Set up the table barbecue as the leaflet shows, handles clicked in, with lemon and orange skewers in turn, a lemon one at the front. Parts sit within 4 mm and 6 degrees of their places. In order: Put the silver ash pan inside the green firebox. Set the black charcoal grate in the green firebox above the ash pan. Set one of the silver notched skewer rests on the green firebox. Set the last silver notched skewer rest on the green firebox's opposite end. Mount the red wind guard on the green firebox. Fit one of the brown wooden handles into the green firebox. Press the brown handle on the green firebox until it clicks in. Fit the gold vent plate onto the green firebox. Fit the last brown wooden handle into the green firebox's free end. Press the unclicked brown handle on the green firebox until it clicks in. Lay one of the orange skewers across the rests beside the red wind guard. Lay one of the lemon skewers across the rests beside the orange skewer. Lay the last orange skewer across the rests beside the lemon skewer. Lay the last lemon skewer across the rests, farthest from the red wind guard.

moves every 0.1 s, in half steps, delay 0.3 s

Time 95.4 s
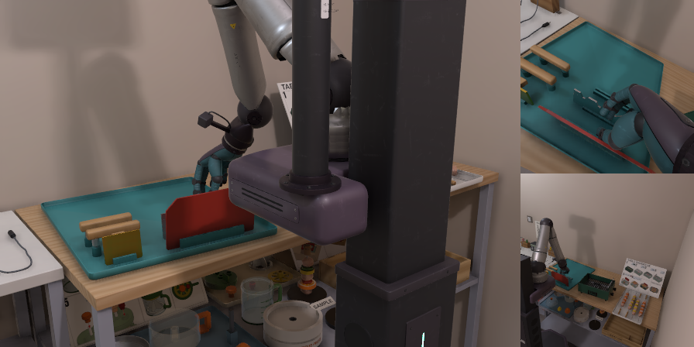C516 R467603555482595474441511580020t515529624i524564625m506564625r490540566l479539559e479469524

hold
R511504486
R509504489500500500500
hold
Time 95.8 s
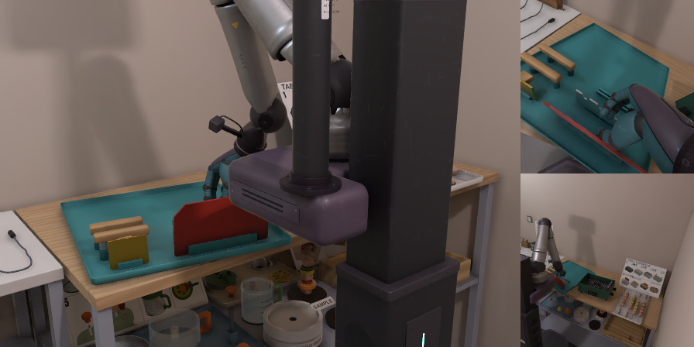C516 R473603545482595475443511581020t516529624i524564625m506564625r490540566l479539559e478469521

hold
R510504480500502500500t498487501
R514504466500506500500
R519504437498512499500t498487502
R524506418498516499500
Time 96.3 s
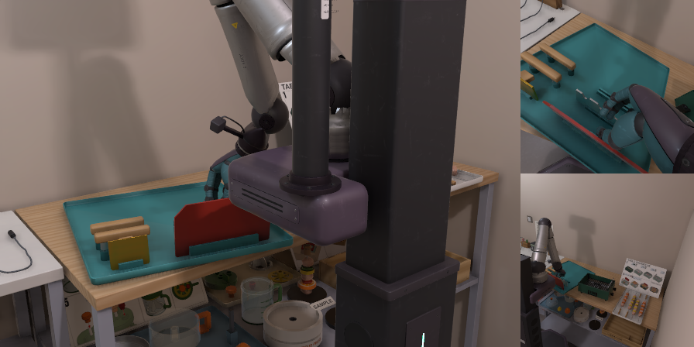C516 R474603544482595475443511582020t516530624i524564625m506564625r490540566l479539559e478469521

R520506428498514499500
R512506456t503487501
Rt505488501
Rt506489501
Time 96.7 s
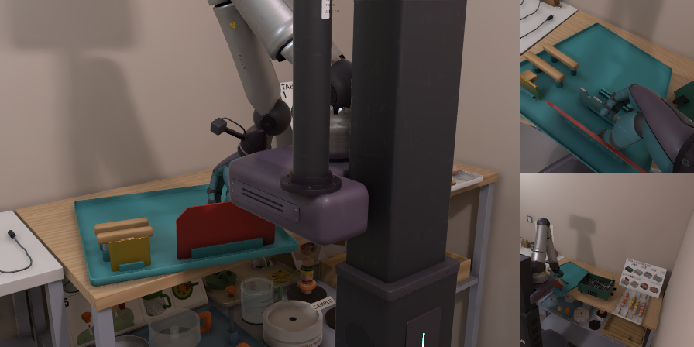C516 R476603535481595474449513585020t511529625i524564625m506564625r490540566l479539559e475469516

Rt506489501
Rt506490501
R502504497503504499500t506490501
R502504504504508500500t507490501
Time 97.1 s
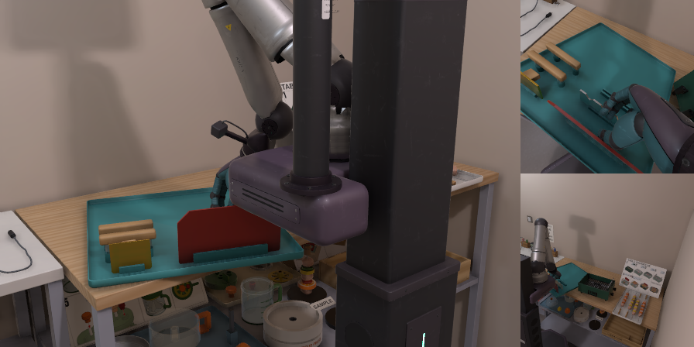C516 R477603533480595475451513586021t512528625i524564625m506564625r490540566l479539559e474470515

R501504517506516501500
R502506532509524505500e459528480
R502506536509526505500t503495500e439542454
R503504534508522502500t500502500e433550434
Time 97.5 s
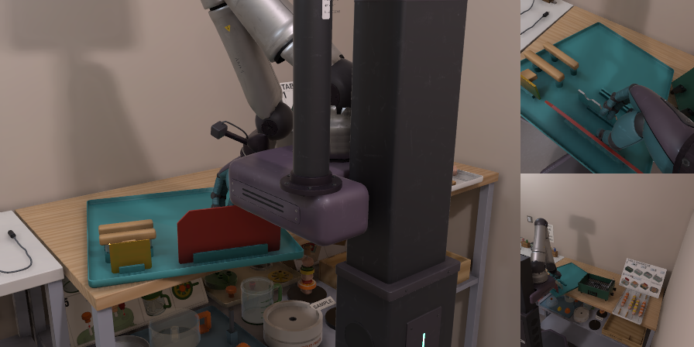C516 R478603533480595476454512588023t515526625i524564625m506564625r490540566l479539559e473470515

R500500523506514501500t497508499e452538440
Rt496509499e475522464
hold
hold
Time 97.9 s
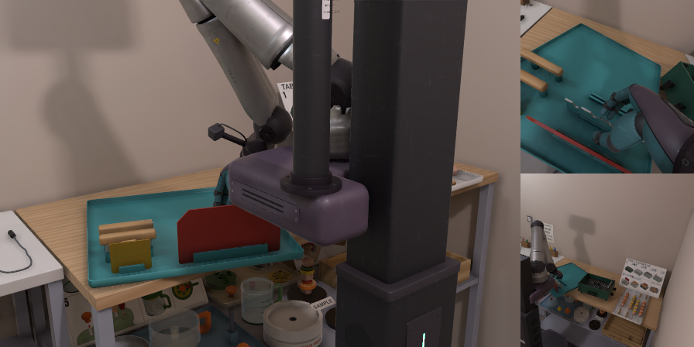C516 R477604539475595483466508594028t519521625i524564625m506564625r490540566l479539559e465476509

hold
R502514504497502501500
R502528508495502501500
R502540508e462558524
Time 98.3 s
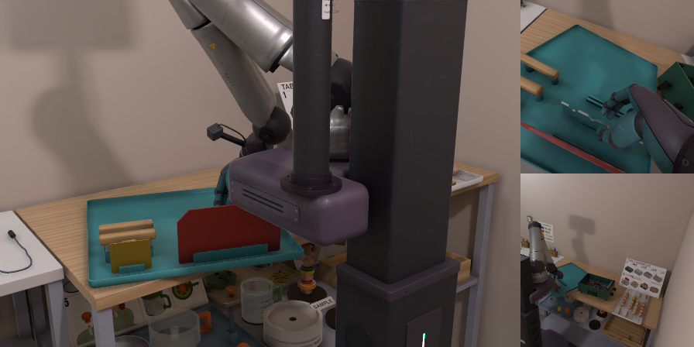C516 R477604540475596485468507594021t515529624i524564625m506564625r490540566l479539559e462479505

R501540505e450574493
R502528501e455560478
hold
R503502499
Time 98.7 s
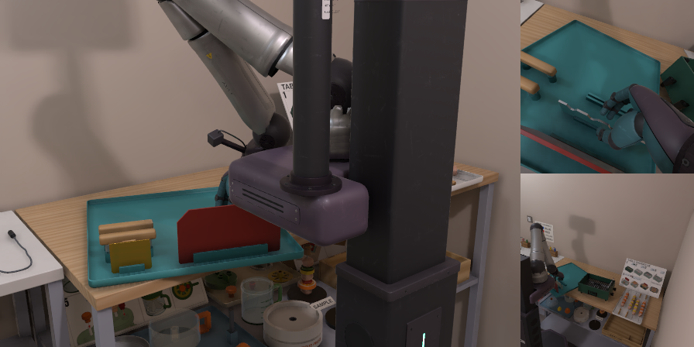C516 R477609542474595483468509595020t515529624i524564625m506564625r490540566l479539559e459484508

Rt500504500i500497500m500495500
hold
Rt500504500i500497500m500495500
Rt500504500i500496500m500495500
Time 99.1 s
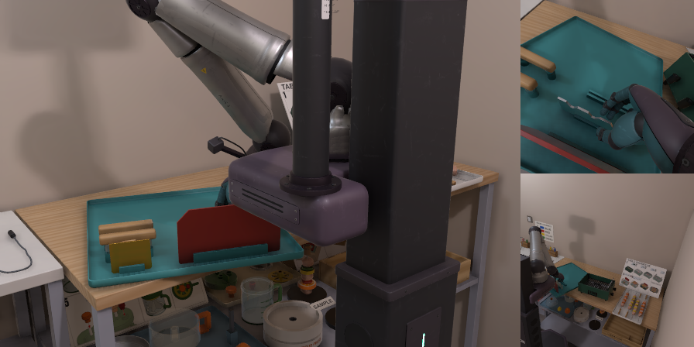C516 R477612542474595483468509595020t515529624i524564625m506564625r490540566l479539559e453492506

Rt500504500m500495500
Rt500504500i500496500m500495500
Rt500504500i500496500m500495500
Rt500504500i500496500m500500499
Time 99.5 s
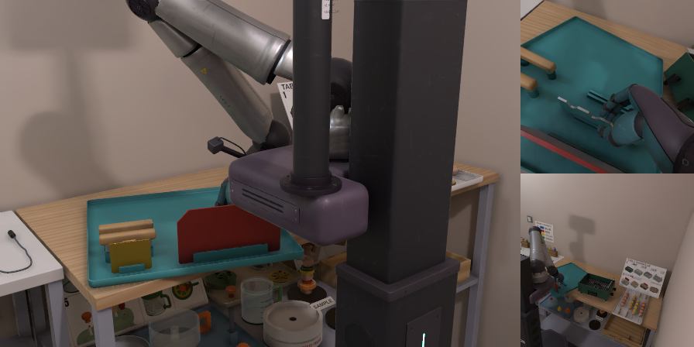C516 R477612541474595483468509594009t515534624i524559625m506557625r490540566l479539559e453492506

Ri500496500
Rt500500499i500496500
Rt500505498i499499499m500496499
Rt501512496i499496498m499493498r500500497l500500498
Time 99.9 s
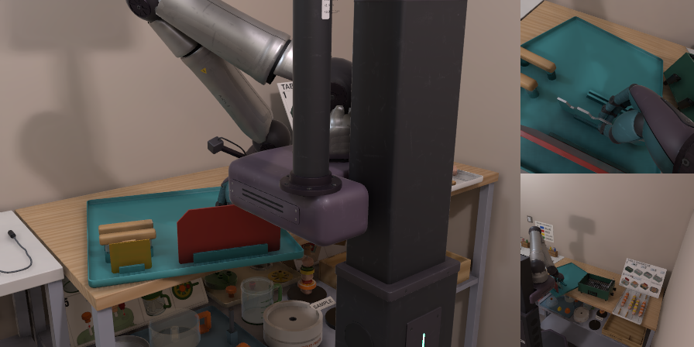C516 R477612542474595483468509594003t515538625i524555625m507555626r490540566l479539559e453492506

Rt502518494i498494497m499491497
Ri498493497r500500497l501500497
Rm499491496r500500497
Rl501500498
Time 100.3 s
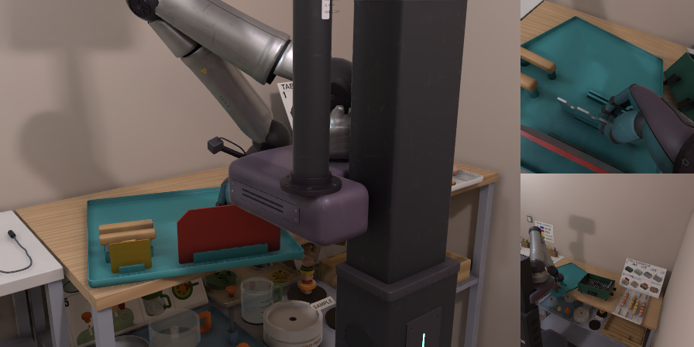C516 R477612541474595483468509594000t515539624i524554625m506554625r490540564l479539558e453492506

Ri499493497r500500497l500500498
Rl500500498
Rt502516494r499500497l500500498
hold
Rr500501498l500501498
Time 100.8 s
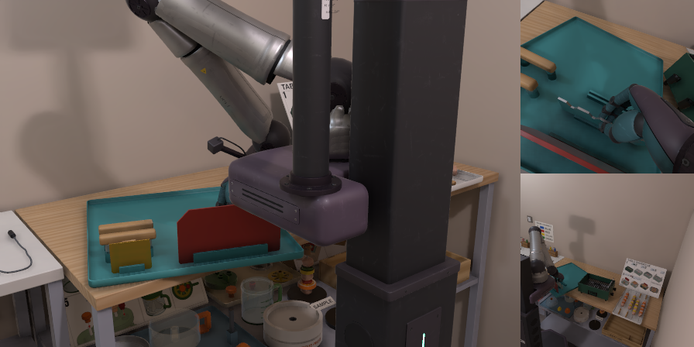C516 R477612542474595483468509594000t515539624i523554625m505554625r491540560l479539555e453492506

hold
R502500501
R498500508500498500500t501516494m500491495r499501499l500501499
R491500518500496500500
R488500528500494500500
R483500532500492500500r500501499l500501499
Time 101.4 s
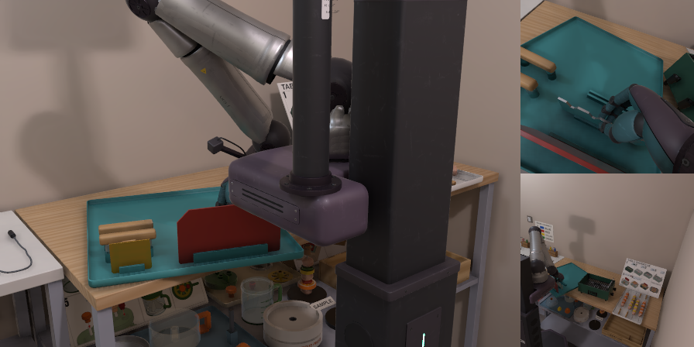C516 R477612542474595483468509594000t515539624i523554625m505554625r490541558l479540552e453492506

R481498535500492500500
R477500542502492501500i499497499m500497499r500502499
R475502546502492501500t503523492i500498500m500499500
R474502547502492501500i500499500m500499500
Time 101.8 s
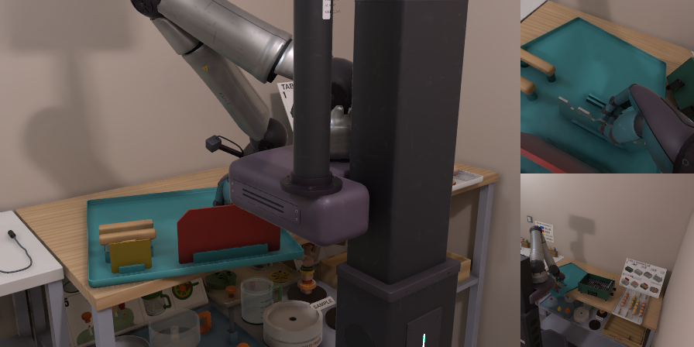C516 R475612545476595481464509593000t514535625i523550623m505549622r490542556l478542551e454491508

R475502546501492503500
R477502542501492503500t503525492
hold
hold
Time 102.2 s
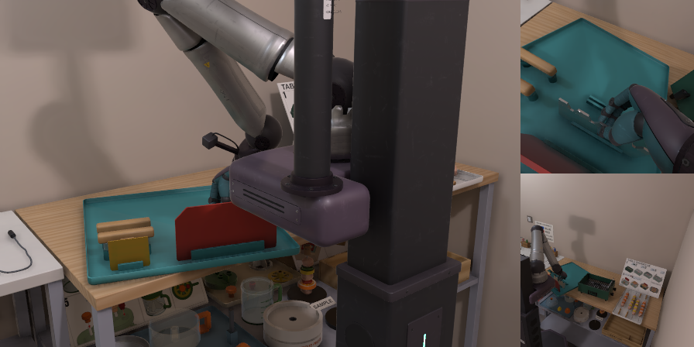C516 R472612550477595480460510591000t514532626i522548623m505546622r490543556l478542551e456489510

R492502514
hold
hold
R498502508502504501500
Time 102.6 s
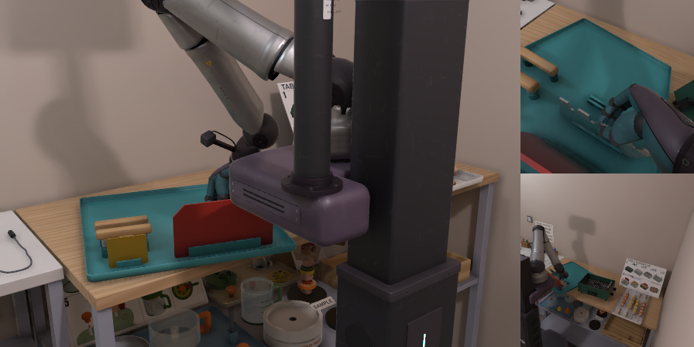C516 R470612554477595478457510590001t514531626i522548623m505546622r490543556l478542551e457489513

R501502503502506501500t502519494i500504501m500504501r500499502l500499501
R504502498500510500500t501507497i501511502m501512503r500498506l501498505
R507502492498512499500t501498498i501515502m501517503r500496507l501499506
R509502489498512499500t501496499r500498507l501498507
R513500487498510499500r500499505
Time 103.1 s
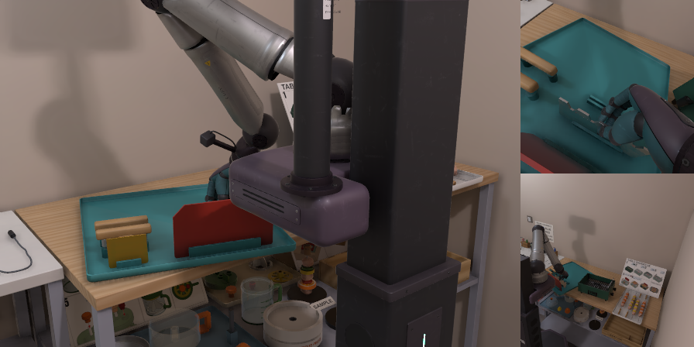C516 R471612553477595479459510591002t514533625i522550623m505548622r490543557l478541551e457489513

Rr500500502
R509500496r500500501
R517500503
R534502509
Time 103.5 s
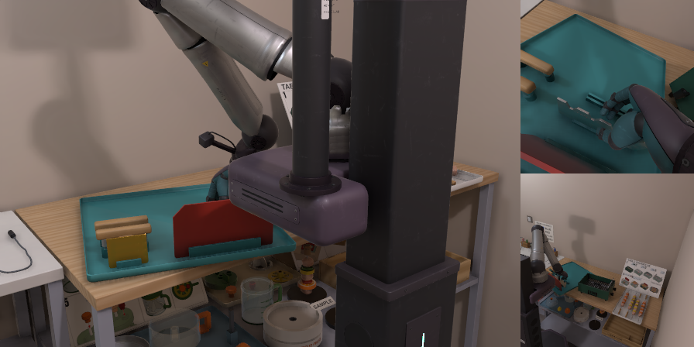C516 R472612552476595479465512593020t515529624i523564625m506564625r490540565l479539559e456488511

R558502516t500501500
R577502523e508532580
R588502528
R583502529
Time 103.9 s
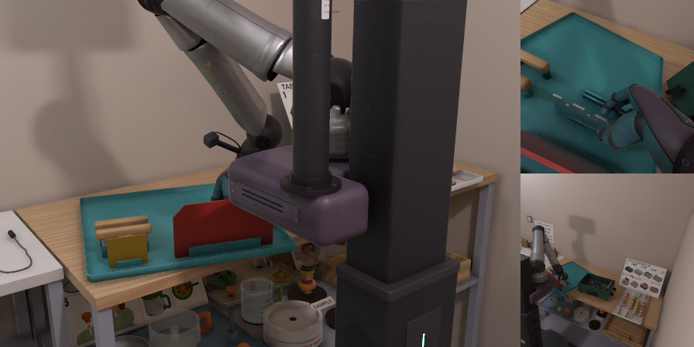C516 R475612552476595479466512593020t515529624i523564625m506564625r490540566l479539559e456489512

R554502530500498500500
R520502533500494500500
R493500535500492500500
R482500538500492500500
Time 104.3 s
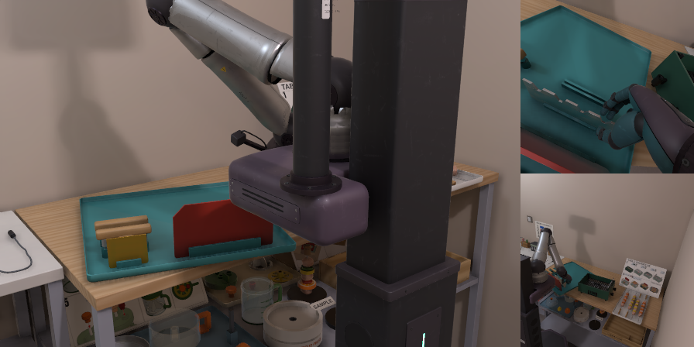C516 R489613557476595479466512593019t515530624i523564625m506564625r490540566l479539559e458495527

R476498539500492500500
R473498544502492501500t500509498
R470500545502490501500t501517498
R469500547502490501500t502524497
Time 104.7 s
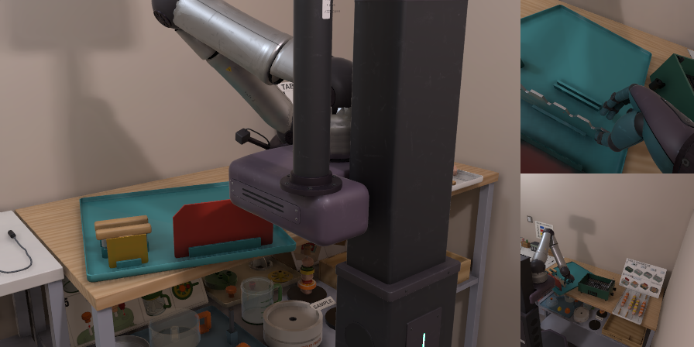C516 R489613563478595478461512591030t514519626i523564625m506564625r490540566l479539559e460496531

R469500547502492501500t503528496
R469498547503492502500t504532495
R471498543503492502500t504533494
R473500537502492501500t505533493
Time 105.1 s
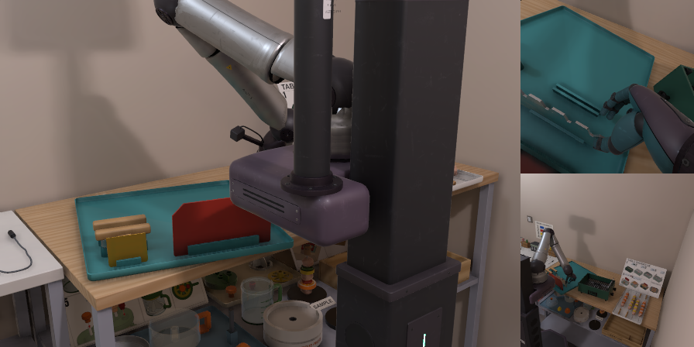C516 R485613569479595476456513589038t513511626i523564625m506564625r490540566l479539559e461495531

R482500526t505529492
R489498514t504522493
Rt503517494
Rt503513495
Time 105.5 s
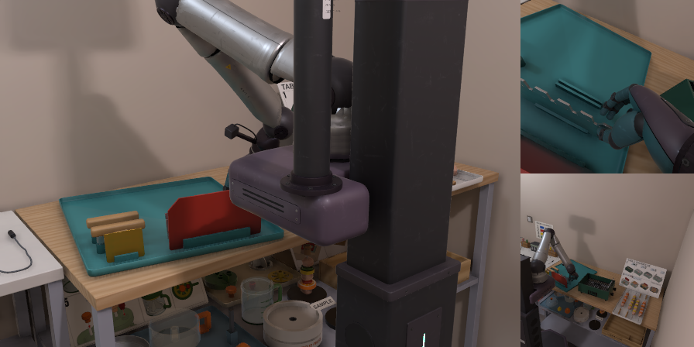C516 R481613575481595476452512587017t515532624i523564625m506564625r490540566l479539559e461495532

Rt503510496
Rt503509497
R492498509501500503500t502508497
R483498516501498503500t502507498
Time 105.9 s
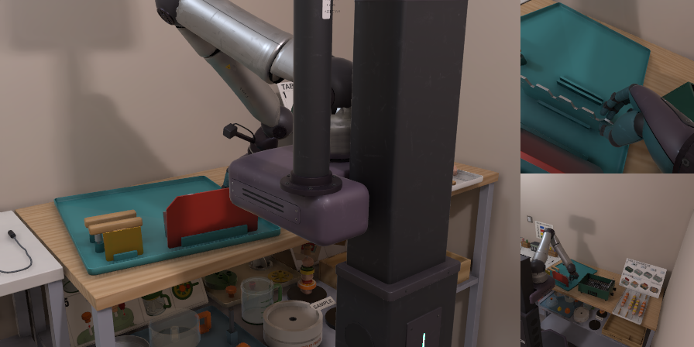C516 R480613576481595476451512586011t515538623i523564625m506564625r490540566l479539559e461495532

R474498524501496503500t502506498
R468498530502494501500t503508498
R466500529502494501500t504511497
R468500523502494501500
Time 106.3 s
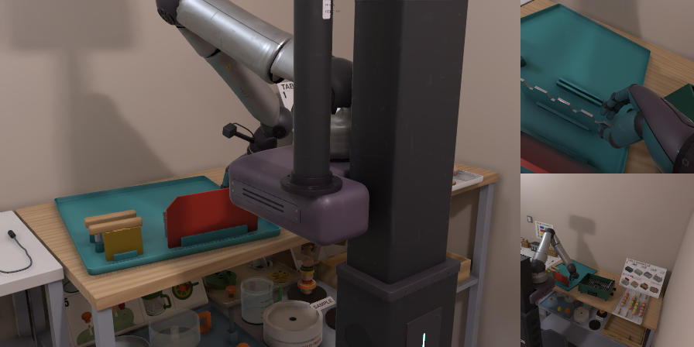C516 R479613577480595475451512586017t514532624i523564625m506564625r490540566l479539559e462495533

R459498506t505520495
R445496483501498503500t506521495
R428494468t506523495
R417494459t507524494e478484433
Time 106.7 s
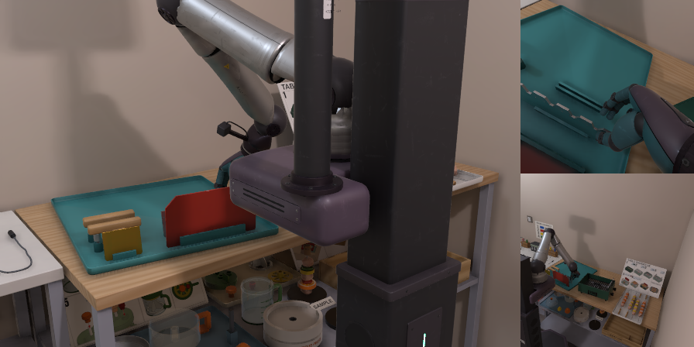C516 R475613580482595475447512584027t513522625i523564625m506564625r490540566l479539559e461495532

R422496462t506524494
R434496470t506525493
R455498482
Rt507524493
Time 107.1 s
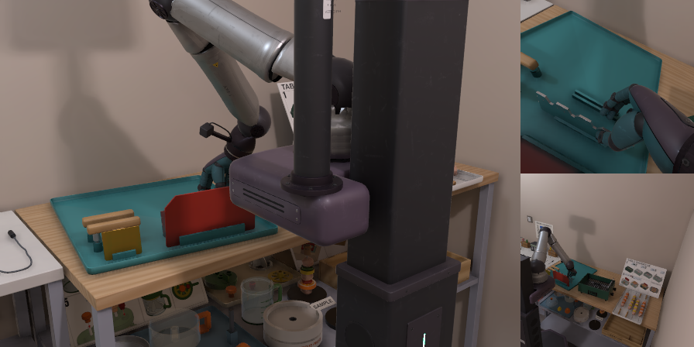C516 R464613575482595474447512584025t514524625i523564625m506564625r490540566l479539559e459492525

Rt507524493
Rt507525493
hold
hold
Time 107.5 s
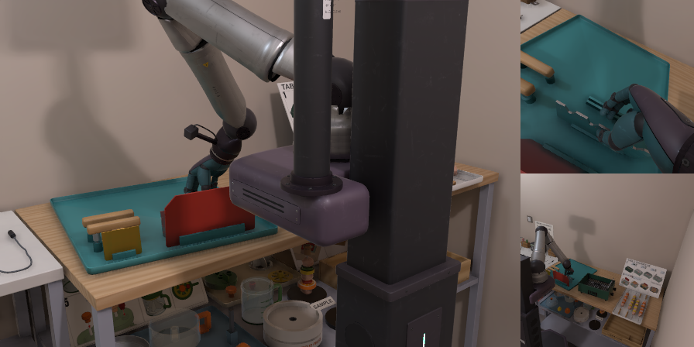C516 R458612571482595475447512584022t514527625i523564625m506564625r490540566l479539559e457491518

Rt506523492
hold
R500498500502502501500
R507496492502504501500t504520493
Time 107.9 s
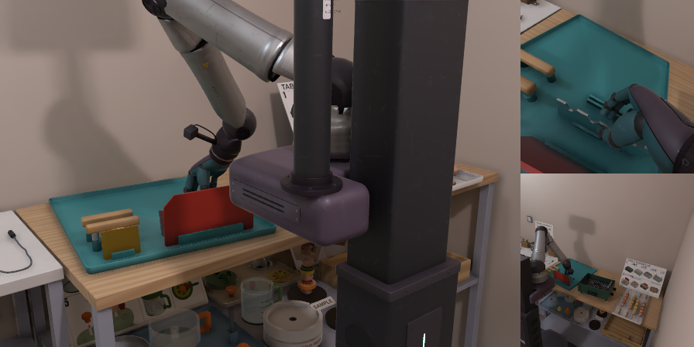C516 R458612571482595475447512584018t516531624i523564625m506564625r490540566l479539559e457491518

R514496488500506500500
R517496484499506502500t501508497i500496500m500496500
R513496489t498496501
Rt497490503i500496500m500496500
